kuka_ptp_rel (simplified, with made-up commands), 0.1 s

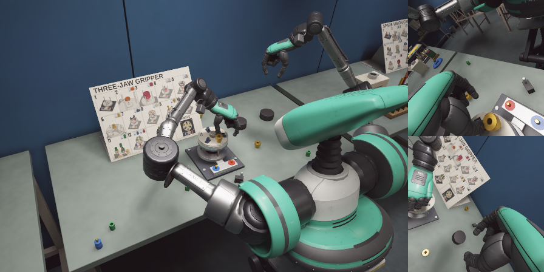R joints 113 41 -48 91 87 -103 18, 521 -159 334, -1 0 -100, 84 54 -1, 21, tips 16 22 125, 15 71 126, 6 44 74, -10 40 66, -22 39 60. L joints 118 36 -93 84 142 -82 -71, 484 43 144, -6 -9 -99, 49 86 -10, 26, tips 9 -17 124, 15 -72 125, 6 -44 74, -10 -40 66, -22 -39 59. Torso joints 164. Base. Camera -258 560 840, 69 -38 -62, -47 -88 2

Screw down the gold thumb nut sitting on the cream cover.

R: PTP_REL {A1 0.02, A2 -0.09, A3 -0.05, A4 -0.08, A5 -0.05, A6 0.01, A7 -0.01}
R: GRIP(20.4)
L: PTP_REL {A1 0.00, A2 1.19, A3 0.21, A4 1.59, A5 -0.10, A6 0.19, A7 0.43}
L: GRIP(18.0)
